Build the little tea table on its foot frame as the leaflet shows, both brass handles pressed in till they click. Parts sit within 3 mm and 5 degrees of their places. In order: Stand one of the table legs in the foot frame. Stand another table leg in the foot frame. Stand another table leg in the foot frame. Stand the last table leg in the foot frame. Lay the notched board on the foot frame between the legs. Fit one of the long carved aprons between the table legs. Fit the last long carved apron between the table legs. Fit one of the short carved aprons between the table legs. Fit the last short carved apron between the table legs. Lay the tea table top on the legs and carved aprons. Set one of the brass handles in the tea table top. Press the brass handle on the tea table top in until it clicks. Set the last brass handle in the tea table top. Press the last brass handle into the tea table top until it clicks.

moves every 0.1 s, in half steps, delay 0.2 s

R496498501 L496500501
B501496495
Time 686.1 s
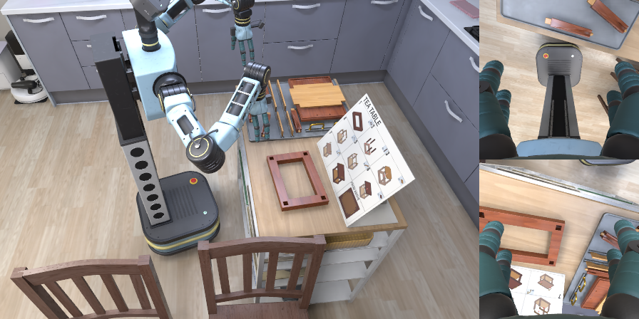C548 R514706478500600500464500593112t519434631i519566631m481566631r481434631e475680419 L503688567500600500536500407111t519566631i519434631m481434631r481566631e453646624

B502487484
L499498498 B504475467
B506463452
R503504487 B507453440
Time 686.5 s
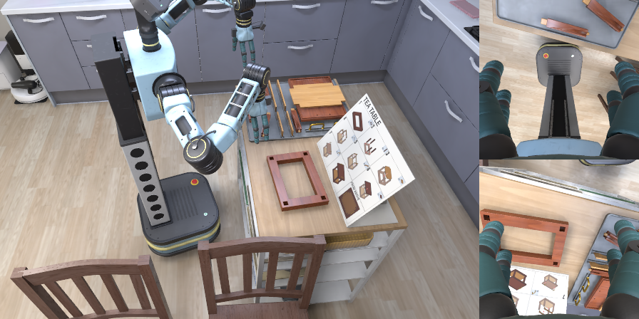C548 R513705473500600499467501594112t519434631i519566631m481566631r481434631e474680416 L505688563500600499533499406111t519566631i519434631m481434631r481566631e456646621

B508446432
B508443428
B508444429
B507449435
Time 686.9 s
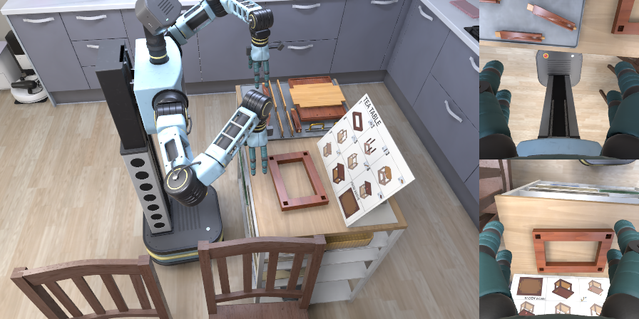C548 R512706435500600500485500599112t519434631i519566631m481566631r481434631e463680390 L519688525500600500515500401111t519566631i519434631m481434631r481566631e479646595

B506456444
B505466456
B503478471
hold
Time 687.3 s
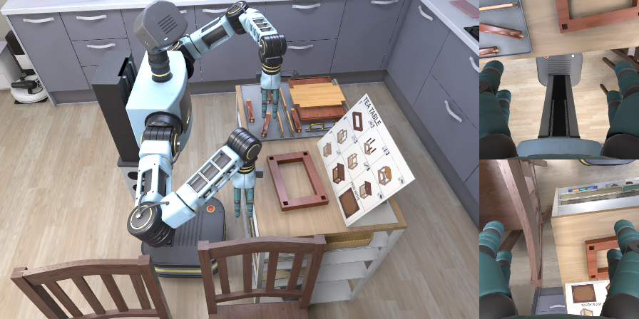C548 R502706399500600501503499600112t519434631i519566631m481566631r481434631e445680363 L526688485500600501497501400111t519566631i519434631m481434631r481566631e500646561

hold
hold
hold
hold
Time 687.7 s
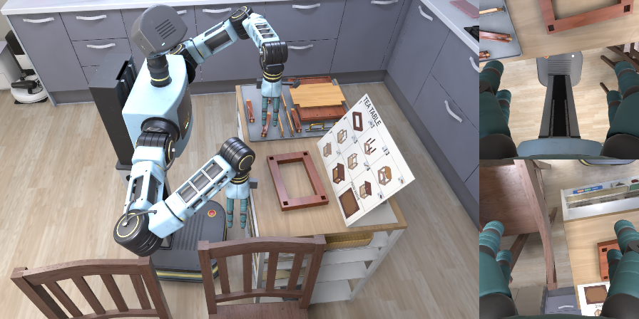C548 R499706393500600500506500600112t519434631i519566631m481566631r481434631e439679356 L526688479500600500494500400111t519566631i519434631m481434631r481566631e504646552

hold
hold
R497498505
hold
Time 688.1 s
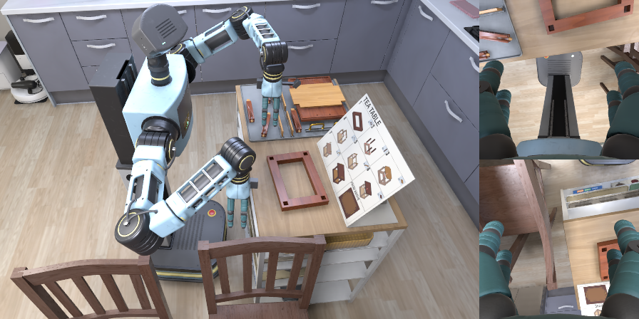C548 R499706393500600500506500600112t519434631i519566631m481566631r481434631e439680356 L526688478500600500494500400111t519566631i519434631m481434631r481566631e504646551

hold
hold
hold
L500506515500494500500
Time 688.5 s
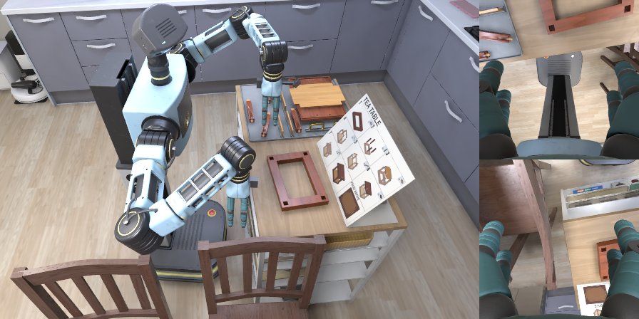C548 R499706393500600500506500600112t519434631i519566631m481566631r481434631e439680356 L526688479500600500494500400111t519566631i519434631m481434631r481566631e504646551

L502514531500486500500
L508528560501472502500
L512542586501460502500
L517558611501446502500
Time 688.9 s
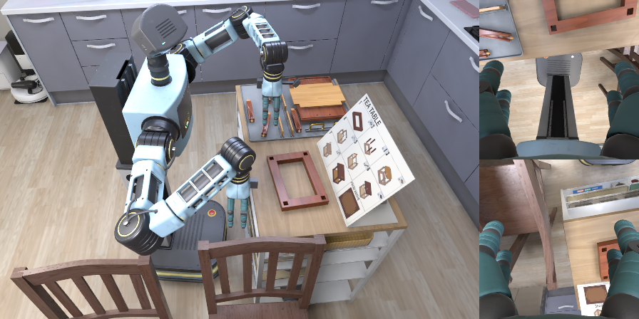C548 R499706393500600500506500600112t519434631i519566631m481566631r481434631e439680356 L526689481500600500498500400111t519566631i519434631m481434631r481566631e504646553

L521568627501436502500
L522574639501432504500
L523576641501430504500e457538604
L521576641503430503500
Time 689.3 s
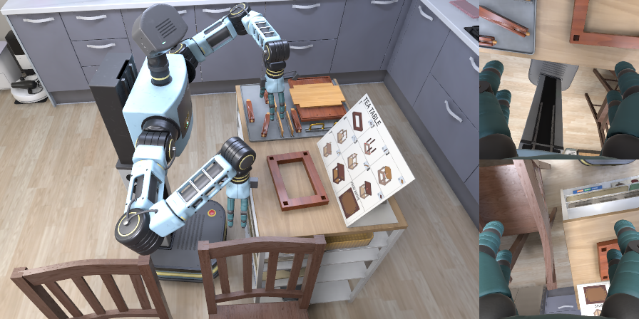C548 R499706393500600500506500600112t519434631i519566631m481566631r481434631e439680356 L530699499499600500529500404111t519566631i519434631m481434631r481566631e502651568

L521574641503428503500
L521574641503428505500
L523576643503428505500
L523576643505430505500
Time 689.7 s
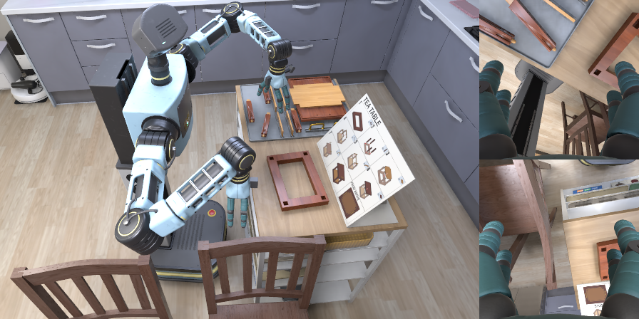C548 R499706393500600500506500600112t519434631i519566631m481566631r481434631e439680356 L534712523496600499565502424111t519566631i519434631m481434631r481566631e494658585

L523576643505430503500
L523576643507430502500e450534544
L523576641507430502500
L524576638507432504500
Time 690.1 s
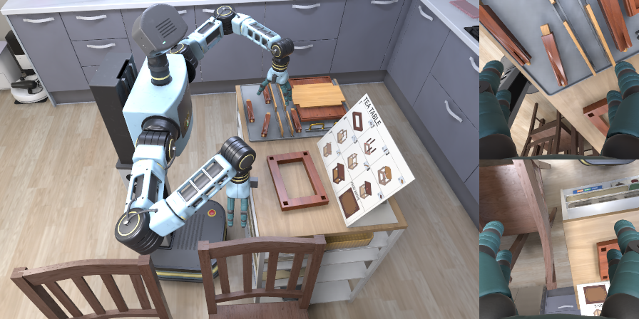C548 R499706393500600500506500600112t519434631i519566631m481566631r481434631e439680356 L538725547494600498590505457111t519566631i519434631m481434631r481566631e485666597

L522574629507436502500
L518570609507446502500
L514562583504458501500
L508548554504474501500
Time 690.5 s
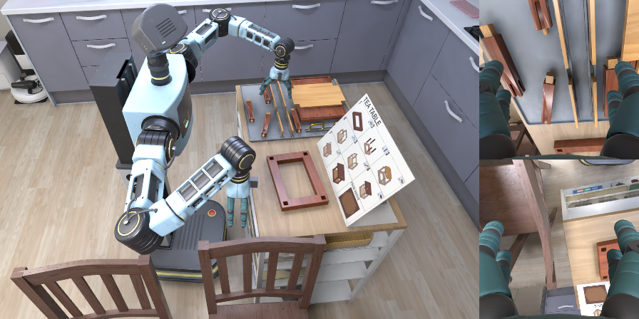C548 R499706393500600500506500600112t519434631i519566631m481566631r481434631e439680356 L541738569492600498600508495111t519566631i519434631m481434631r481566631e478671602

L505532526
L503516510
L501506502
hold
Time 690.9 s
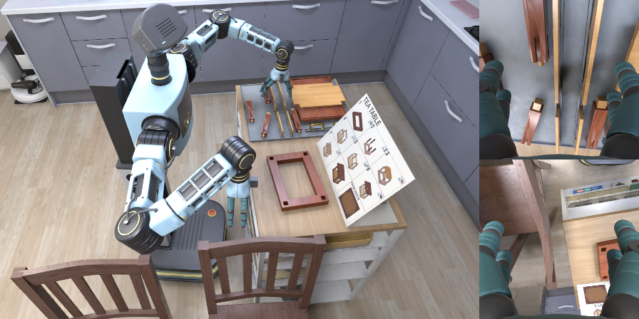C548 R499706393500600500506500600112t519434631i519566631m481566631r481434631e439680356 L543746578491600499599509510111t519566631i519434631m481434631r481566631e477674603

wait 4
L496498499
hold
hold
L498498501
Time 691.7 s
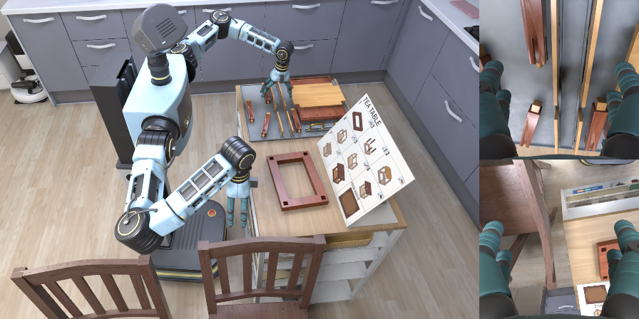C548 R499706393500600500506500600112t519434631i519566631m481566631r481434631e439680356 L543746578491600499599509510111t519566631i519434631m481434631r481566631e477674603

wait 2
L500506500
L500516500
L500526500499498498500
L500530500
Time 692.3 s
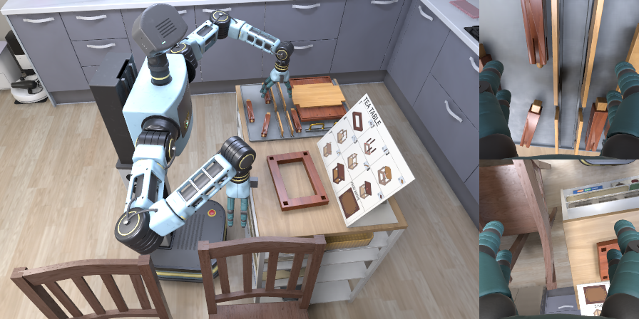C548 R499706393500600500506500600112t519434631i519566631m481566631r481434631e439680356 L543747578491600499599509510111t519566631i519434631m481434631r481566631e477674603

L508524500
L517514502
L528506503
L534502503500500500500
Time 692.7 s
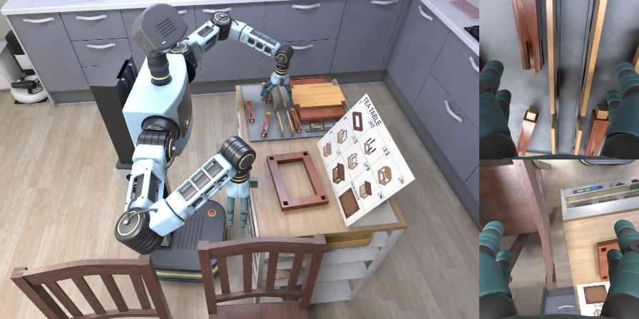C548 R499706393500600500506500600112t519434631i519566631m481566631r481434631e439680356 L544751578492600499599508511111t519566631i519434631m481434631r481566631e478676602

L538500504
L542498503e537496474
L543498505e538494471
L543498505t500503499r500503499
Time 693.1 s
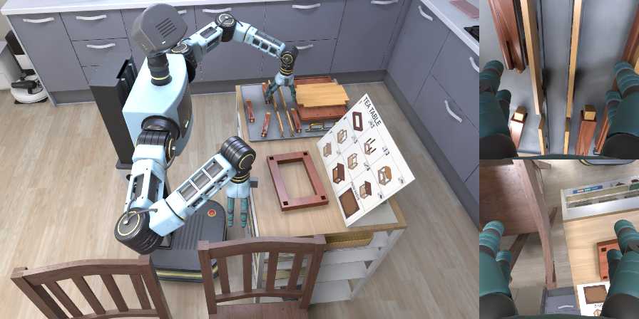C548 R499706393500600500506500600112t519434631i519566631m481566631r481434631e439680356 L550752579491600499599509511111t519564632i519434631m481434631r481564632e483676599

L536498505
L528498503r500504499
Lt500503498r500504498
L506498500t500504498
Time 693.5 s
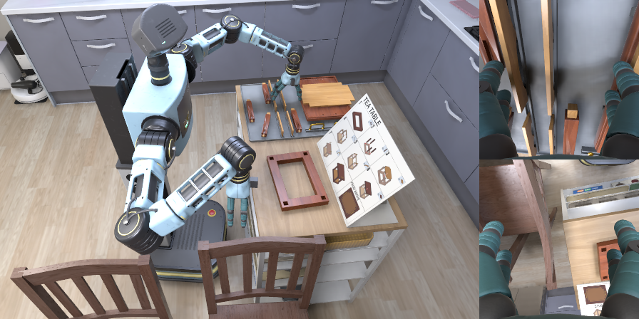C548 R499706393500600500506500600112t519434631i519566631m481566631r481434631e439680356 L556752579491600499599509511111t519565632i519434631m481434631r481564632e489675595

Lr500505498
hold
hold
hold
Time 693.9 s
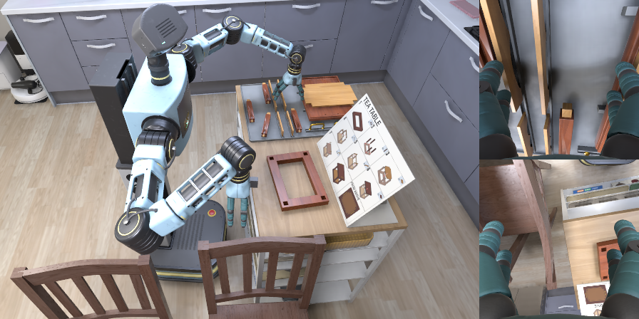C548 R499706393500600500506500600112t519434631i519566631m481566631r481434631e439680356 L558752579491600499599509511111t519567630i519434631m481434631r481566631e490675594

Lt500501500
hold
Lt500499501r500501499
hold
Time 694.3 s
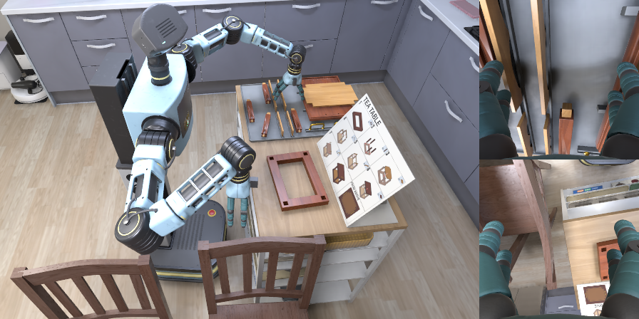C548 R499706393500600500506500600112t519434631i519566631m481566631r481434631e439680356 L558752579492600499599509511111t519568630i519434631m481434631r481568631e490675594

Lt500498501
L496498499r500499500
L494494500r500498501
L489484499500502500500
L482472496500508500500
L479462489499520498500t500488500i500512500m500512500r500487500
